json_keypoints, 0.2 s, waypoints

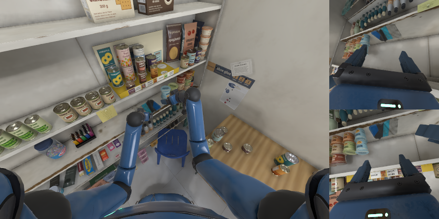R 648 -23 393, 58 48 -65, -64 77 0, 81. L 585 138 306, 70 0 -72, 0 100 0, 93. Base. Head 0 49. Camera 109 0 903, 66 0 -75, 0 -100 0
{"right": {"points": [578.0, -80.8, 471.3, 679.9, -61.5, 392.7, 615.4, 16.1, 392.9]}, "left": {"points": [501.6, 137.8, 392.3, 585.3, 194.2, 306.4, 585.6, 81.6, 306.5]}, "base": [0.0, 0.0, 0.000], "head": [0.001, 0.851]}

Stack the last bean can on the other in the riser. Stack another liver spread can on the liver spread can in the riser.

{"right": {"points": [562.5, -107.3, 430.2, 663.8, -89.7, 350.5, 600.0, -11.5, 350.6]}, "left": {"points": [490.6, 145.1, 340.0, 580.4, 190.8, 254.0, 567.0, 79.0, 254.2]}}
